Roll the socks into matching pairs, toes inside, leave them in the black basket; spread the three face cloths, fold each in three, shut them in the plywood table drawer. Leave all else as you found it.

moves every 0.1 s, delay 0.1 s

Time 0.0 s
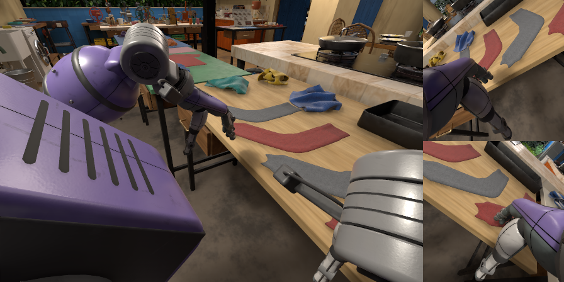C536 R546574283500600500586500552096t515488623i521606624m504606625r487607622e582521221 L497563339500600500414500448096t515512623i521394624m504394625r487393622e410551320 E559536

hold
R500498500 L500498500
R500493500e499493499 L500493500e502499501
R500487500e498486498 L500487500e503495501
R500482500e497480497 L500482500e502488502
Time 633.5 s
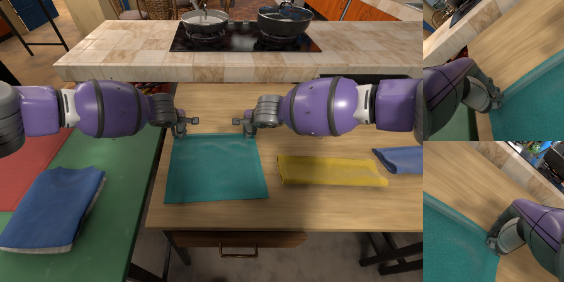C549 R529622367500600501500499600000t516542622i521558625m504556624r488553621e578537297 L470622368500600500500500400000t515464625i525452625m505451626r487453622e418541298 E500549

R500497498500501500500 L500497498502500500500i495512495
R501494498501501500500 L499494498502500499500i498514494
R501492499501501499500 L499492498503500499500
R500492498502501499500 L500492498504500500500
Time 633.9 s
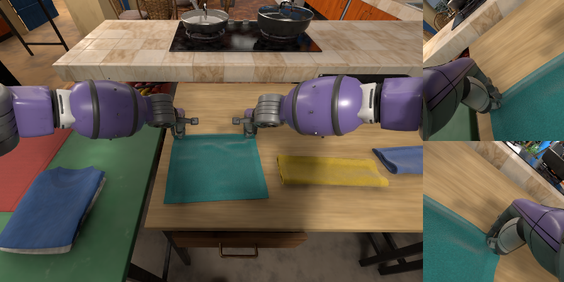C549 R529620366500600502501498600000t516542622i521558625m504556624r488553621e579536297 L470620367500600503500503400000t514464625i523451625m505450626r487453622e416541297 E500549

R499493498502501499500 L499494498504499500500
R500494497502500499500 L500494497503499500500i496513494
R500494497503500499500 L500495496503499500500
R500494496503500499500 L499495495504499501500i497514494
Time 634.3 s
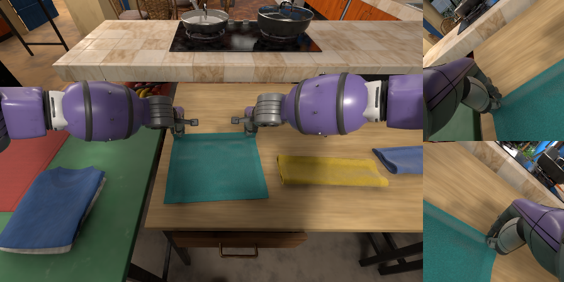C549 R529617365502600505502495600000t516542622i521558625m504556624r488553621e580535296 L470617366500600509501509400000t513463625i521450626m505450626r487453622e414540296 E500549

R500494496503500499500 L499495495504499500500
R500494496503501499500 L500495495504499500500
R500495495502501499500 L500496494505499500500
R500496495503500499500 L499496494505499500500
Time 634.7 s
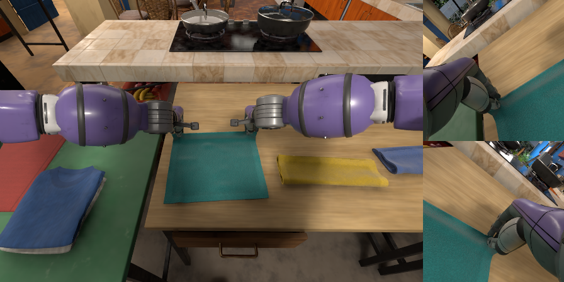C549 R529615364503599510503490599000t516542622i521558625m504556624r488553621e582534295 L470615364500599515502515401000t513464625i520450625m505450626r487453622e412540295 E500549

R499497495503500499500 L499497493505499500500
R500498493503501499500 L500498492505499501500e497500498
R500498494503501498500 L500498493504499501500
R500499496 L500499496503500500500
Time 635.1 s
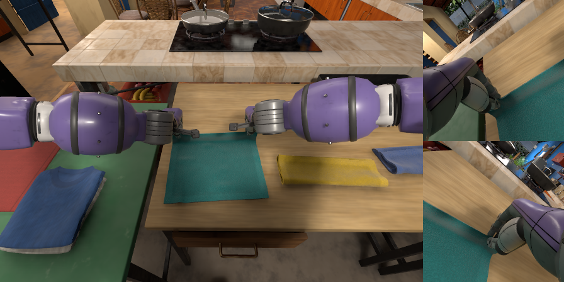C549 R529613361505599514503485599000t516542622i521558625m504556625r488553621e583534295 L469613361499597523504523403000t513464625i520450625m505450626r487453622e409541294 E500549

L499501498
hold
hold
R500499497501501500500 L500499496502500500500
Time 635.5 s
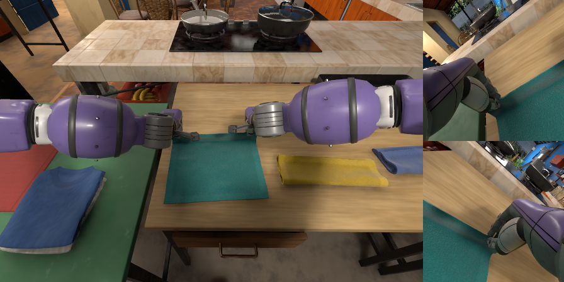C549 R529613361506599515503485599000t516542622i521558625m504556625r488553621e583534295 L469613360499597525504525403000t513464625i520450625m505450626r487453622e409542293 E500549

R500498494503502499500 L500498492504500500500
R500498492504502499500 L500498491505500500500
R499499491503501499500 L500499491505500500500
R499500491503501498500 L499500490505500501500
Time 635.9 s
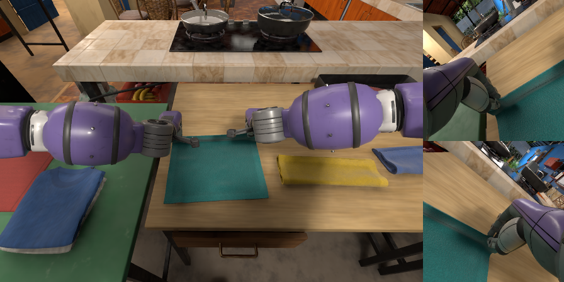C549 R529612358507598519505480598000t516543622i521558625m504556625r488553621e584535294 L469612357499595530504530405000t513464625i520450625m505450626r487453622e407543292 E500549

R500500491503501498500 L499500488505500501500
R499501490503501499500 L500501488504500500500
R500503489502501499500 L500503487503500500500e497503498
R500504488502501499500 L499505486503500500500e498504498
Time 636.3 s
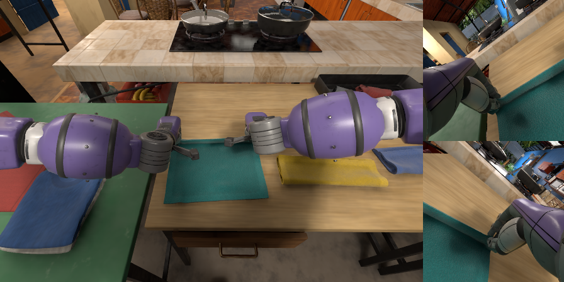C549 R529612354510597524506476597000t516543622i521558625m504556625r488553621e584536294 L469612353499593537504537407000t513464625i520450625m505450626r487453622e405545290 E500549

R500505488502501499500 L500505487504500500500
R499505490502501499500 L499505488503500500500
R499506491502501499500 L499506489502500500500
R500506491e496500502 L500507490
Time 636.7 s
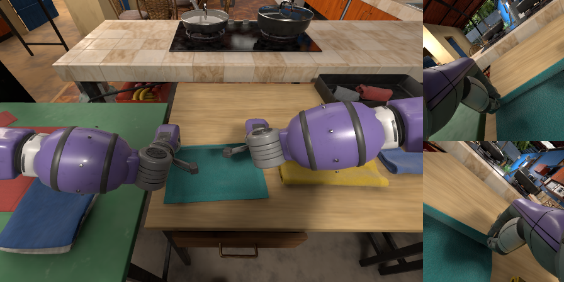C549 R528614349512596526507473596000t516543622i521558625m504556625r488553621e585538293 L469614347499591541504541409000t513463625i520450625m505450626r487453622e404548289 E500549

R500507492e495496503 L500506491501500500500
R499506494e494494504 L500506492
R499507494e491492506 L500507493501500501500
R500506495e490491506 L500507494
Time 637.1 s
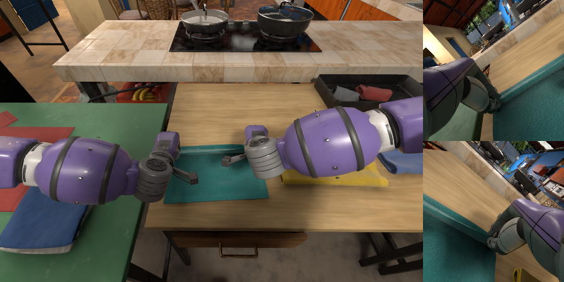C549 R528617346512596527508472596000t516543622i521558625m504556625r488553621e582536295 L469617343498590543504543410000t513463625i520450625m505450626r487453622e404551288 E500549

R500505496e491493505 L500506496
R500503498500501500500e494497503 L500504498
L500501499
hold
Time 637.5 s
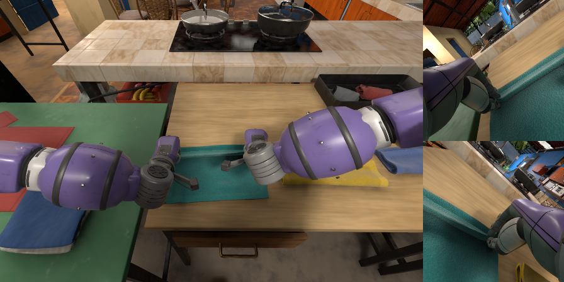C549 R528619345512595527508472596000t516543622i521558625m504556625r488553621e580535296 L469619342498590543503543410000t513464625i520450625m505450626r487453622e404552287 E500549

hold
R500500499498498500500t501513495 L499500500497500499500r500499500
R501500498497497501500t501506498i500494498m500500499r500504501 L499500499493500499500t504484494i500506497m499502497r500494501
R501500498495498503500t500492501i500504500m500508500r500510500 L500500498491500499500t503500498i501491500m499488499r499486501
R501500498494498503500t499482502i500511500m500513500r500514500 L501500498491500500500t502512500i501483501m499482500r500476502
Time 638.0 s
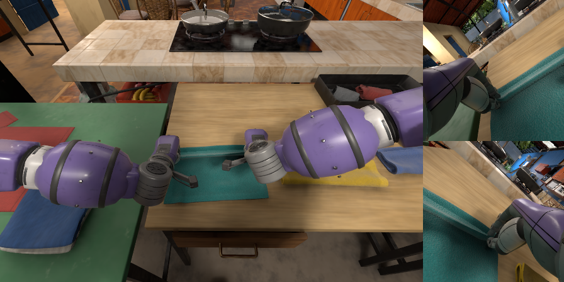C549 R528619344510596524506475597001t516542622i521559625m504558625r488556622e581533296 L469619341499593537504537407000t513463624i520449626m504448626r487450622e403550287 E500549

R501500498494498503500t499480503i500512501m500512501r500510499 L500499498491500500500t502515500i501481500m500485499r500484499
R500500497494498503500t499487502r500508500e510499495 L500499498490500499500t501513501m500489500r501491499
R501499497494498503500t500495500i500503500r500505500 L500499497490500499500t500505500i500495499m500495500r501497499e500489503
R501499497494497503500e510500494 L500499498491500500500m500498500
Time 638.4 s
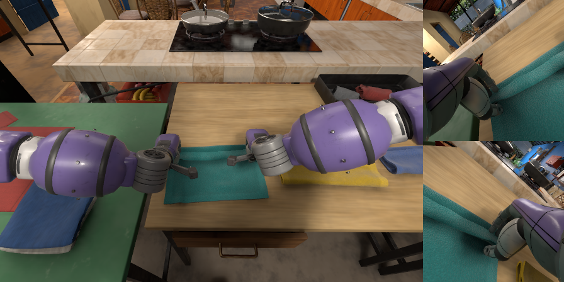C549 R528619343506598517505483598031t515524625i521570626m504570625r488568621e584532294 L469619340499597525504525403030t515476624i521430626m504432625r487431622e403548288 E500549

R501499498494497503500 L500499498491500500500
R501501497494498503500 L500499498491500500500
R500498498496499502500 L500498498494500500500
R500500497497499501500 L500500497497500500500
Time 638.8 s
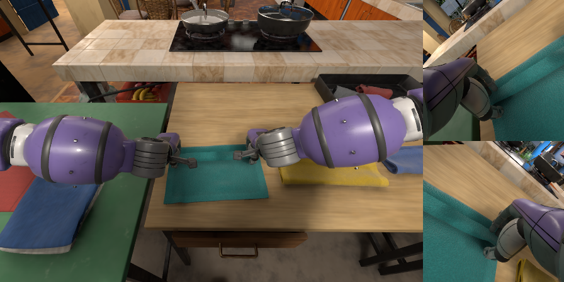C549 R528619341501600508501492600033t515523624i521571625m504571625r487571621e588531292 L469619338500599511504511401033t515477624i521429625m504430625r488429622e403543289 E500549

hold
R500500499 L500500500499500500500
hold
hold
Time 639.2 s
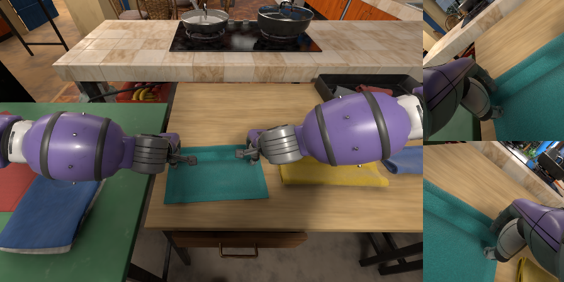C549 R528619340500600505500495600033t515523624i521571625m504571625r487571621e588530292 L469619337500600508504508400033t515477624i521429625m504430625r488429622e403543289 E500549

R500500497 L500500497
R500500494 L500501493
R501501492499500500500 L500501491499500500500
R501501491e505506496 L500501491
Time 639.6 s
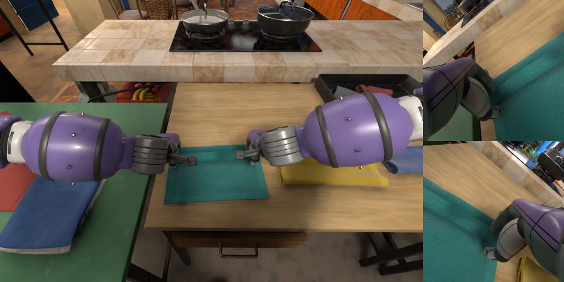C549 R528619339500600505500495600033t515523624i521571625m504571625r487571621e589530291 L469619336500600508504508400033t515477624i521429625m504430625r488429622e403543289 E500549

R500500490499500500500e506508495 L501500490499500500500
R501500488498500499500e506507495 L501500489498500500500
R500500488 L501500488
R501501487499499500500 L500501487499500500500
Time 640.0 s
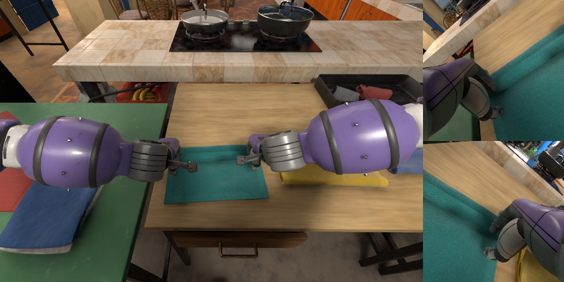C549 R529619335500600503500497600033t515523624i521571625m504571625r487571621e591533290 L469619332500600506504506400033t515477624i521429625m504430625r488429622e402544288 E500549

R501500486499498500500 L501500486498500500500e497498499
R501500486499498500500 L501500486e499497500
R501499487499498500500 L501499487499500500500
R501499486499498500500 L500500487498500500500
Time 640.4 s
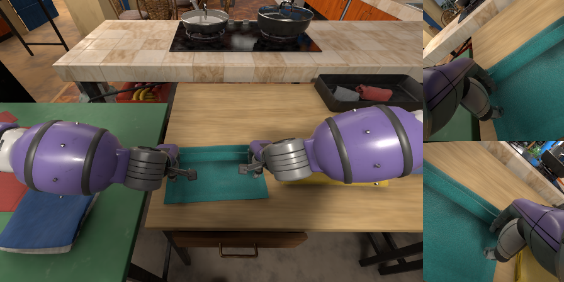C549 R529619329501600502498498600033t515523624i521571625m504571625r487571621e593534288 L470619326500600504504504400033t515477624i521429625m504430625r488429622e401543288 E500549

R500499486499498500500 L500499487
R500498487 L501498486499500500500
R500497488 L501497487
R500496489 L500496488499500500500
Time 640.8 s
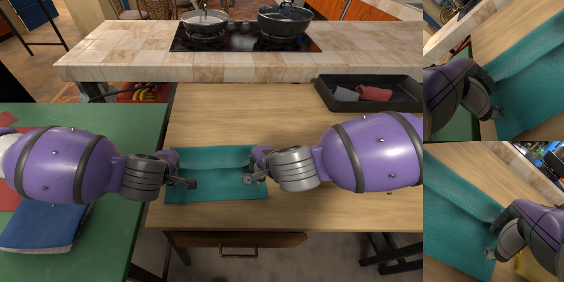C549 R529619323500600501496499600033t515523624i521571625m504571625r487571621e595534286 L470619320500600502504502400033t515477624i521429625m504430625r488429622e400544287 E500549

R500495489 L501495489
R501494490 L501495490499500500500
R500494491 L501494490
R500494492 L500494491e499495501
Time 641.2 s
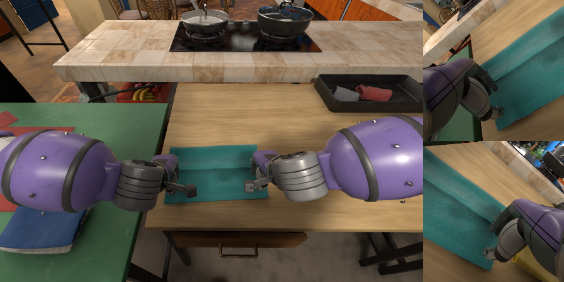C549 R529616318500600501496499600033t515523624i521571625m504571625r487571621e597533285 L470617315500600501504501400033t515477624i521429625m504430625r488429622e399544286 E500549

R500495494 L500494493
R500496495 L501495495499500500500
R500497497 L500497497
hold
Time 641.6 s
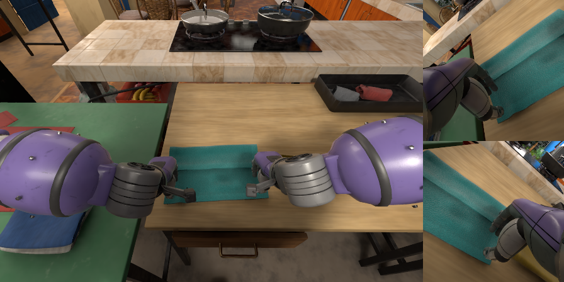C549 R529614315500600501496499600033t515523624i521571625m504571625r487571621e598532284 L470614311500600500504500400033t515477624i521429625m504430625r488429622e399542286 E500549

hold
hold
R501505500 L501505500
R501509499 L501509501
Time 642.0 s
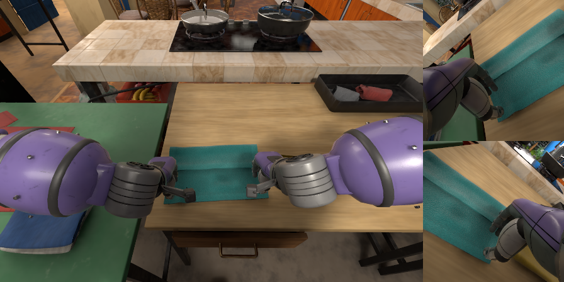C549 R529614315500600501496499600033t515523624i521571625m504571625r487571621e598532284 L470614311500600500504500400033t515477624i521429625m504430625r488429622e399542286 E500549

R501512499 L501512501
R501513500e502514497 L500513501
R501513500e503515496 L500513501
R501511500499500501500 L501511501
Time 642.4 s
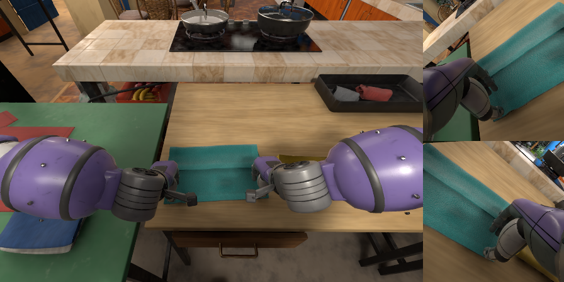C549 R530619314501600500496500600033t515523624i521571625m504571625r487571621e598536283 L470619311500600500504500400033t515477624i521429625m504430625r488429622e400545286 E500549

R500506500
R500502500500500500500
hold
hold
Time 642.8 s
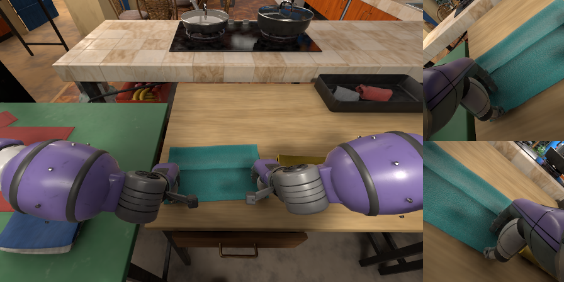C549 R530621314500600500496500600033t515523624i521571625m504571625r487571621e599539283 L471621312500600500504500400033t515477624i521429625m504430625r488429622e400547286 E500549

L500501500
R500501500 L500502500
L500502500
R500502500 L500502500
R500503500 L500503500
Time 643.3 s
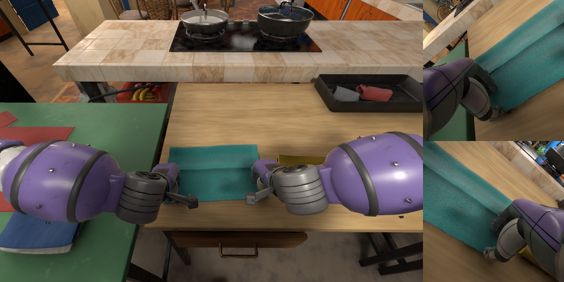C549 R530622314500600500496500600033t515523624i521571625m504571625r487571621e598539283 L471622312500600500504500400033t515477624i521429625m504430625r488429622e400547286 E500549

R500503500
Rt500501500
Rm499500500
Lt500499500
Rt500504500i500499500m500499500r500495500 Lm501500501
Rt501509498i500496499m500498499
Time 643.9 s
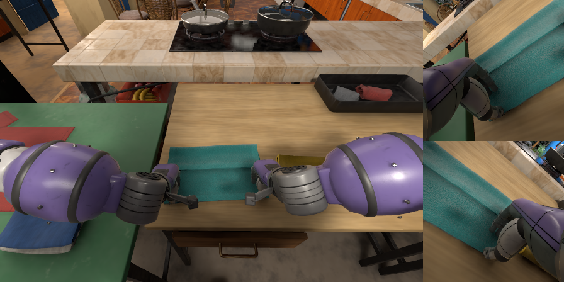C549 R530622315500600500496500600032t515523624i521570625m504570625r487571621e598539283 L471622312500600500504500400033t515477624i521430625m504430625r488429622e401547286 E500549

Rt501513497i500493499m500496499r500495500
Rt501509498i500495499
Rt500502500i500498500r500498500
Rt499497502m500499501r500498500 Li500500501m500499501
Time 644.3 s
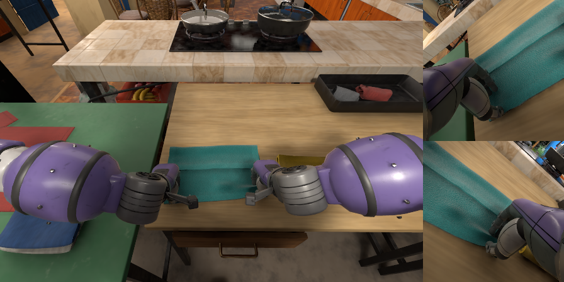C549 R530622315500600500496500600017t516534622i521565624m504566624r488565621e598539283 L471622312500600500504500400032t515477624i521430625m505430625r488429622e401547286 E500549

Rt499498501r500498500 Lt500497500i500502500m499503500r500504500
R500502501t500506499i500495499m500497500r500498500 L500502501t500495500i500505500m499505500r500506500
R500503502t501515495i500490498m500494499r500498500 L500503503i500506500m500506500
R500502502t501515495r500498500 L499502503t500495500i500505500m500505500r500506500
R500502502t501511496i500492498m500495499r500497500 L499502502t500496500i500506500m500505500r500506500
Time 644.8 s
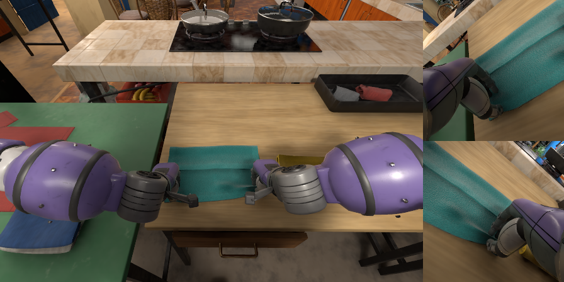C549 R530623315500600500496500600004t516542620i521559623m504562624r488562621e598539283 L471622313500600500504500400024t515473624i521434626m504435625r488435622e401547286 E500549

R500502503r500497500 L500502502t500496500i500506500m500505500r500506500
R500502503t501508497i500493498m500497499r500497500 L500502503t500495500i500506500m500505500r500506500
R500502504t501509497 L500503503t500495500i500506500m500505500r500506500
R500502504m500498500r500498500 L500502503t500495500i500506500m500505500r500506500
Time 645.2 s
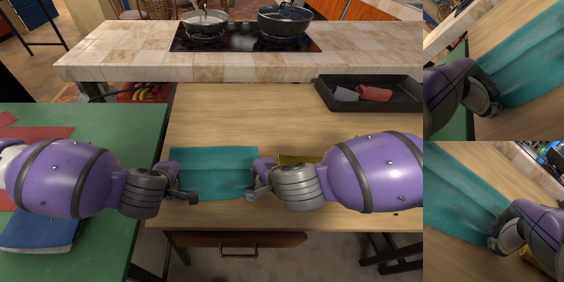C549 R530623316500600500496500600001t516542620i521558623m504558623r488558621e598539283 L471622314500600500504500400013t515469625i521441626m504442625r488443622e401547286 E500549

R500502504i499493498 L500502503t500495500i500507500m500505500r500506499
R500502504t501510497i499492498m500498500 L500503503t500494500i500507499m500505500r500506499
R501502504m500498500r500499500 L500503503t500494500i500507499m500505500r500505500
R501502504t501511496i500491497m501497500 L499502503t500496499i500506498m500505500r500504500
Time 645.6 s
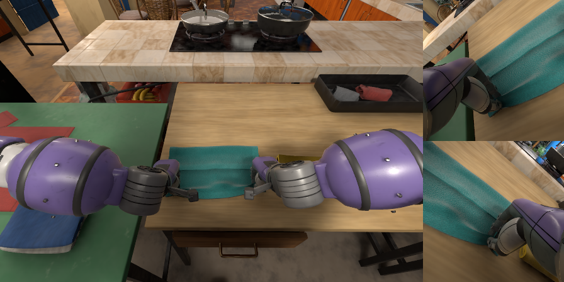C549 R530623318500600500496500600000t516543621i520558624m504557623r488557621e598539284 L471622315500600500504500400003t515465625i521448626m504447625r488450621e401547287 E500549

Rr500498500 Lt500497499m500505500
Rt501512495i500490497 Lt501489497m500502499
Rm500497499 Lt502480494i499508497m501503498
Lt503473490i498512495m501504496
Rr500499500 Lt503472489i498514494m501506496
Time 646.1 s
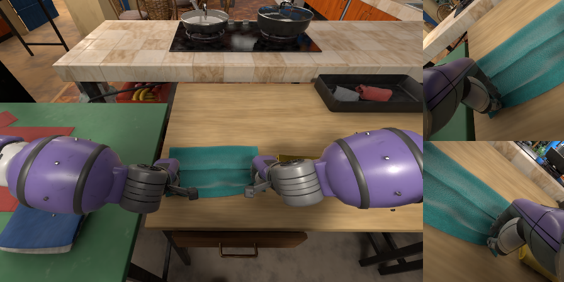C549 R530622318500600500496500600000t517542622i521558624m505556624r488555621e598539284 L471622316500600500504500400000t515465625i521449626m504450626r488453621e401547287 E500549

Rm500497499 Lm500506497
Rt501513495
Ri499490496
hold
R500500501499500500500m500496499 L500499501499500500500
R500497502498500500500 L500497501498500500500
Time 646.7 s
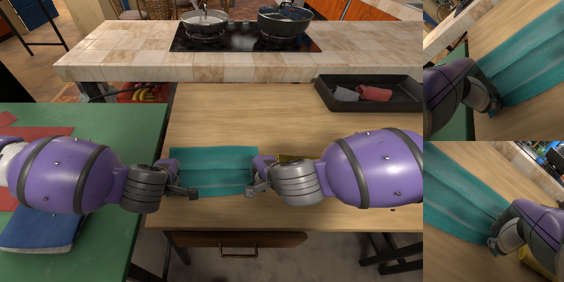C549 R530622318500600500496500600000t516542622i520558625m504556624r488554621e598539284 L471622316500600500504500400000t514464625i520449626m504450625r488453621e401547287 E500549

R500495502497500499500t501513495 L500495502497500500500
R500493502497501499500r500499500 L500493502497500500500
R500493502497500500500 L500492502497500500500
R500493503496500500500i500489496 L500493502497500500500
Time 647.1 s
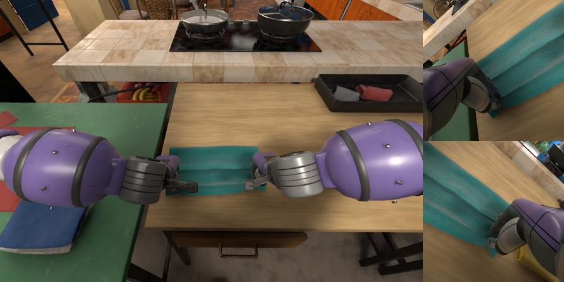C549 R530620319500600496496504600000t516543622i520558625m504555624r488553621e597537284 L471619316500600496504496400000t514464625i520449626m504450625r488453621e400545287 E500549

R500493503496500500500 L500494504496500500500
R499493504496500500500 L499494504496500500500
R500494504496500500500t501514494 L499494504496500500500
R500494505496500500500 L500494504495500500500
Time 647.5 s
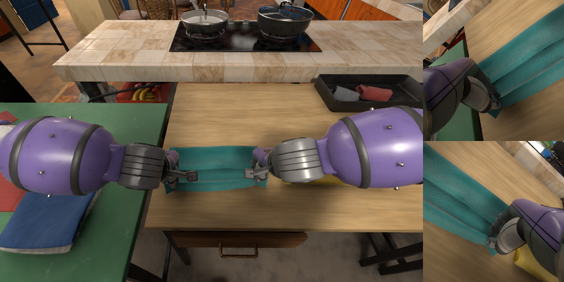C549 R530617320500599490496510599000t517542622i521558625m504555624r488553621e597533284 L470617317500600490504490401000t514464625i520449626m504450625r488453621e400542287 E500549

R500493505495500499500i499488496 L500494505495500500500
R500494505495500499500 L500494506495500500500
R500495506495500500500 L500495506495500500500
R500495506495500500500m500496498 L500495507495500500500
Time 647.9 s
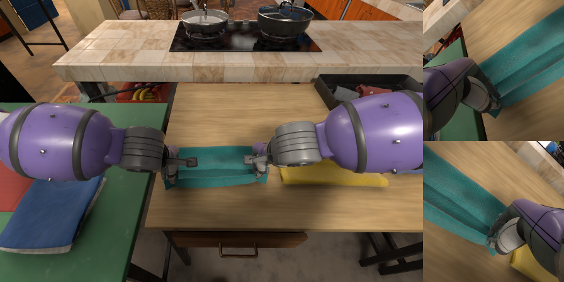C549 R530614322501598482496518598000t516542622i521558625m504555624r488553621e596530286 L470614319500598483504483402000t514464625i520449626m504450625r488453621e400539288 E500549

R500496507495500500500r500499500 L500497506495500500500
R499497507495500500500 L499497507495500500500e503493503
R499497507495500500500 L499497507495500500500e503493503
R500497508495500500500 L499497508495500500500e503495503
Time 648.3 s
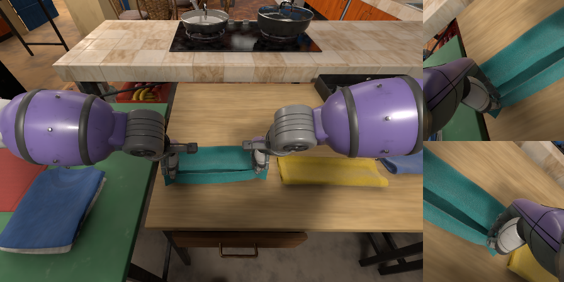C549 R530613325501597475496525597000t516542622i521558625m504555624r488552621e595528287 L470612322500597475504475403000t514464625i520449626m504450625r488453621e401537289 E500549

R500498509495500499500 L500499508495500500500e503497503
R500498509495500499500 L500499509495500499500e504497503
R500499509495500500500 L499498509495500499500
R499499509495500500500 L499498509495500500500
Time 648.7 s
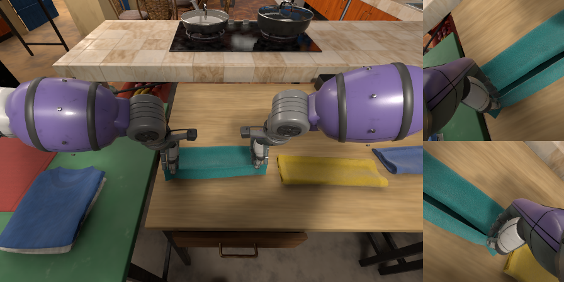C549 R530612328502595467496533594000t516542622i521557625m504555624r488552621e592526289 L470612325501595468504468405000t514464625i520449626m504450625r488453621e403535290 E500549

R499500510495500500500 L500499510495500500500
R500500511495500500500t501515494 L500500511495500500500
R500501511496500500500 L499501512496500500500
R500501513496500499500 L499502513497500500500
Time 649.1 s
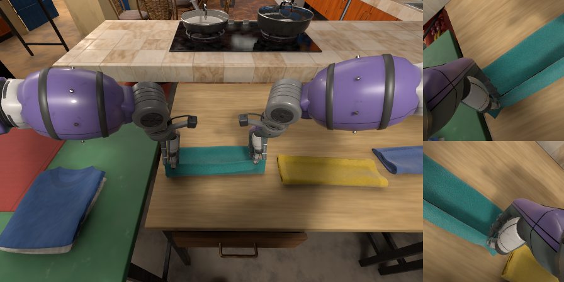C549 R529611332501592460496540592000t516542622i521557625m504555624r488552621e589527291 L470611330501592460504460408000t514464625i520449626m504450625r488453621e405535292 E500549

R499503514496500499500 L500503513497500500500
R499504514497500500500m500496499e487501508 L499504513496500500500
R499504512498500500500i500488496e490502506 L499504513497500500500
R499504511498500500500e491504505 L500504512498500500500
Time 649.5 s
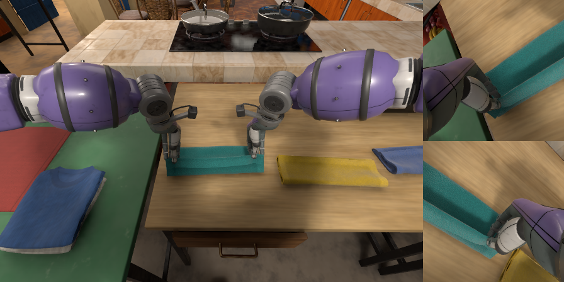C549 R529613338502589455496545589000t516542623i521557625m504555624r488552621e584527294 L470612335501590455504455411000t514464625i520449626m504450625r488453621e409536294 E500549

R500505509498500500500t501516493m501496498 L499505510498500500500
R500505510m501496498r500499500 L499506509
R499506508 L499506508
R499506507499500500500 L500505507500500500500
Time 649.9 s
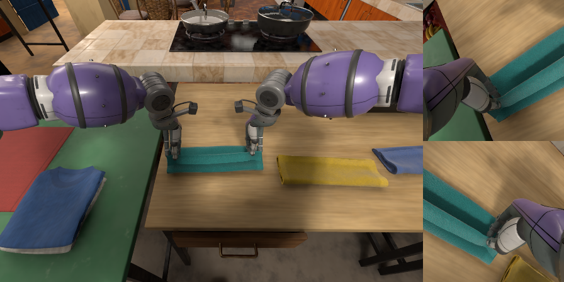C549 R529615342502588453496547588000t517542623i522557625m504554624r488551621e580529296 L469615340501588453504453412000t514464625i520449626m504450625r488453621e412538296 E500549

R500506506 L500505506499500500500
R500505506 L500505505
L500503503
L500501501
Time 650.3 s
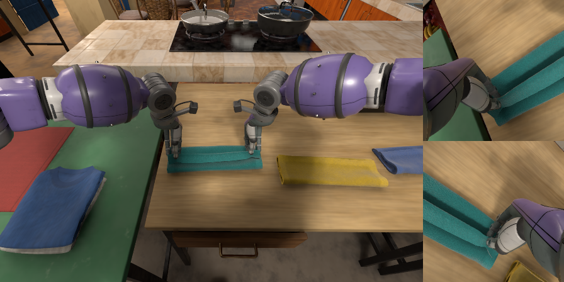C549 R529617345502588452496548588000t517542623i522557625m505554624r488551621e578532297 L469617342501588452504452412000t514464625i520449626m504450625r488453621e414539297 E500549

hold
hold
hold
R501500501505500500500t501516494 L500500500505500500500t503474490m501505497
R501500501511500501500t500508497i499494498m500501500r500505501 L500500501511500500500t503483494i500506497m501499499r499494501
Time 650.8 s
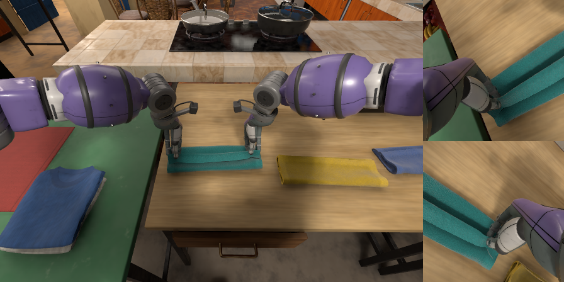C549 R529617345502588453496547588000t517542623i522557625m505554624r488551621e578532297 L469617342501588453504453412000t514464625i520449626m504450625r488453621e414539297 E500549

R500499500514500501500t499493501i499505500m499510501r500509500 L499499501514500500500t502500498i501490501m500488500r500489500e489496495
R499499500514500501500t498483501i499512500m499515501r500519501 L500499501514500500500t501512499i501483501m500487500r499480500
R499499501514500501500t499481502i500513500m500514501r500515500 L500499501514500500500t501515500i500482499m500484500r500485500
R500499502514500500500i500509500m500507500r500510500 L500500501514500501500r500490500
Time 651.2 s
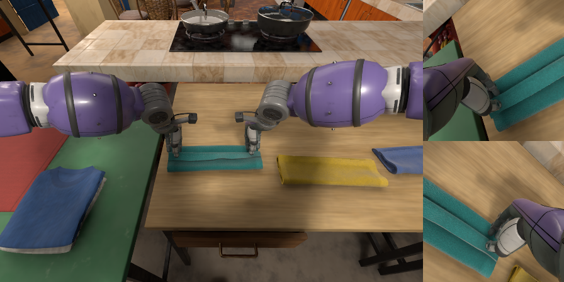C549 R529617346501596472496528596019t515531624i521565625m504566625r488565622e583530295 L469617344501596473504473404017t515469624i521436627m504438625r487438622e410538295 E500549

R500499501514500500500t500495500 L500500501514500501500t500505500i500496499r501494500
R500499501514500501500t500499500 L500499501514500500500
R500500502512500501500 L500499501512500500500e494502496
R500499502509500501500 L500499502509500500500r500499500
